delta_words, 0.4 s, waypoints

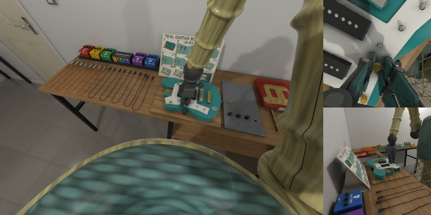R 140 557 432, 0 100 -1, -6 -1 -100, 17. Base. Head 7 55. Camera 635, 0 82 57, 100 0 0

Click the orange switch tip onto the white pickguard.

R right 10 up 25 away 1 ccw 6 open 1 B500500500 E500500
